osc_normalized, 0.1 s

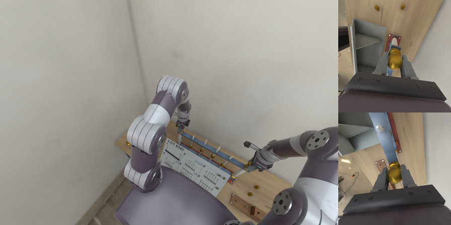R 432 -230 275, 0 0 -100, 99 -13 -1, 36. L 435 218 277, 0 0 -100, 100 8 0, 35. Base. Camera 9 43 976, 55 36 -76, 55 -84 0

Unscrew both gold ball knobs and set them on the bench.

[0.000, 0.000, 0.000, 0.004, -0.005, 0.334, 0.45, -0.003, 0.001, 0.001, 0.001, 0.004, 0.329, 1.00, 0.000, 0.000, 0.000]
